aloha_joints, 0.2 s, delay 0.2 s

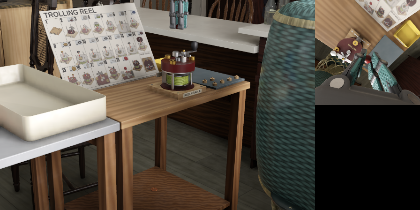R joints 152 34 42 111 -46 -73 32, 639 -157 223, 2 -1 -100, 29 -96 1, 17. Torso joints 439. Camera -363 1101 473, 62 -71 -33, -75 -66 1
[2.645, 0.586, 0.737, 1.934, -0.810, -1.277, 0.560, 0.15, 0.439]

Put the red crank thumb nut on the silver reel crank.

[2.654, 0.554, 0.803, 2.092, -0.798, -1.194, 0.594, 0.08, 0.438]
